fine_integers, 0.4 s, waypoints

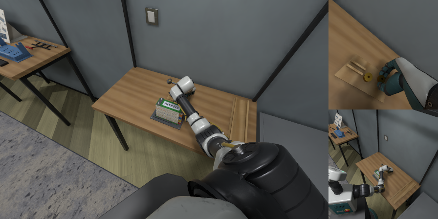R 518 -539 21, 0 0 -100, 52 -85 0, 18, tips 15 31 124, 23 64 126, 6 64 125, -10 40 64, -21 39 57. Base. Head -34 49. Camera 76 -59 660, 52 -36 -77, -56 -83 1
51801,-53899,2104,30209,8557,-9,1807,1514,3120,12399,2333,6425,12553,637,6429,12492,-967,3993,6391,-2092,3919,5723,0,0,0,-5984,8487

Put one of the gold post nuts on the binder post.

51790,-53916,2566,30209,8555,-5,307,1590,4173,12156,2327,5879,12353,627,5898,12336,-961,3985,5945,-1992,3919,5423,7,8,1,-5974,8485
